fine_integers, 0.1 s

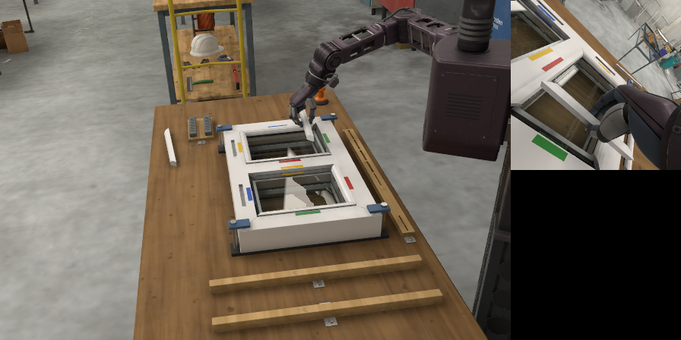R 479 -190 963, -14 -8 -99, 86 48 -16, 14, tips 13 26 104, 19 53 105, 5 52 105, -8 35 47, -18 35 43. Base. Camera 3 1165 1675, 37 -77 -52, -91 -40 -5
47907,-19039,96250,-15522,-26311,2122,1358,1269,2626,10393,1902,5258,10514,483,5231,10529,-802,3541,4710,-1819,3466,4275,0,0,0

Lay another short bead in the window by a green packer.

47114,-19760,95014,-15184,-26517,2261,47,1362,3700,10065,1882,4693,10311,545,4747,10340,-813,3467,4765,-1793,3469,4271,24,-15,1
